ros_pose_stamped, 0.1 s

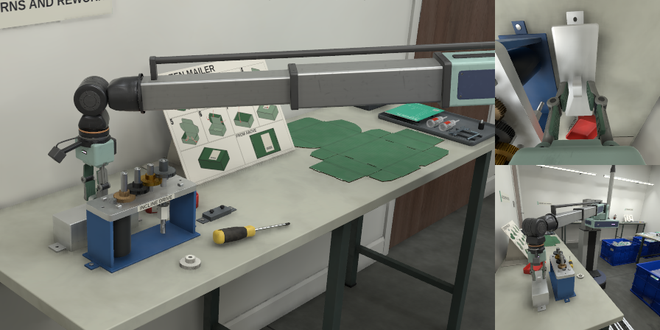R 763 -740 872, 0 0 -100, 0 -100 0, 32. Camera 1678 520 1581, -69 -62 -38, -68 73 5
pose: {position: {x: 0.7627, y: -0.7397, z: 0.8720}, orientation: {x: -1.000, y: 0.000, z: 0.001, w: 0.001}}
gripper: {position: 0.0316}

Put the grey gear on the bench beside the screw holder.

pose: {position: {x: 0.7592, y: -0.7360, z: 0.9164}, orientation: {x: -1.000, y: 0.000, z: 0.000, w: 0.001}}
gripper: {position: 0.0356}
